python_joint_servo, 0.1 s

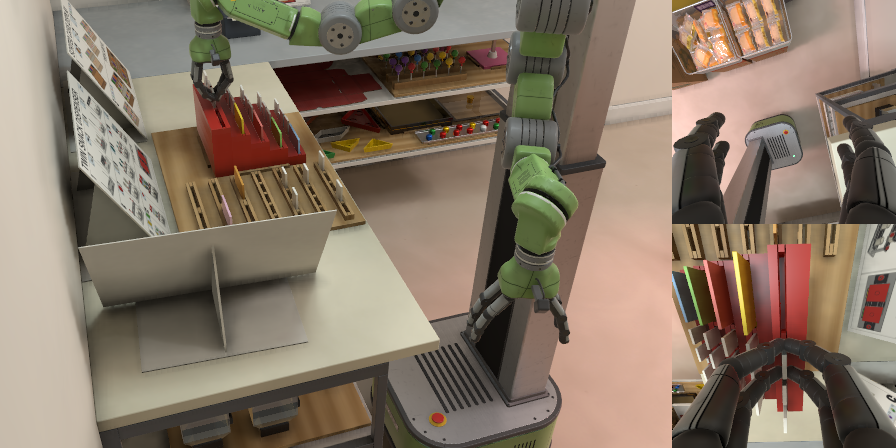R joints 18 24 35 53 121 145 103, 585 -368 1034, 1 -3 -100, 100 1 1, 0, tips 19 -5 146, 18 6 146, -18 8 147, -18 -7 148. L joints 62 -29 67 72 125 141 -136, 244 506 971, 0 0 -100, 95 -32 0, 126, tips 18 74 147, 18 -74 147, -18 -74 147, -18 74 147. Torso joints 826. Base. Camera 840 1282 1872, -26 -76 -60, -95 32 2
right.servo_j([0.316, 0.421, 0.616, 0.925, 2.104, 2.537, 1.797])
right.gripper.move(0.000)
right.move_thumb(0.019, -0.005, 0.146)
right.move_index(0.018, 0.006, 0.146)
right.move_middle(-0.018, 0.008, 0.147)
right.move_ring(-0.018, -0.007, 0.148)
left.servo_j([1.088, -0.513, 1.167, 1.262, 2.187, 2.464, -2.372])
left.gripper.move(0.126)
left.move_thumb(0.018, 0.074, 0.147)
left.move_index(0.018, -0.074, 0.147)
left.move_middle(-0.018, -0.074, 0.147)
left.move_ring(-0.018, 0.074, 0.147)
torso.move(0.826)
base.move(0.000, 0.000, 0.000)

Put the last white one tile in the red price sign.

right.servo_j([0.316, 0.420, 0.616, 0.926, 2.104, 2.538, 1.796])
right.move_thumb(0.019, -0.004, 0.144)
right.move_index(0.018, 0.002, 0.143)
right.move_middle(-0.018, 0.000, 0.142)
right.move_ring(-0.018, 0.000, 0.143)
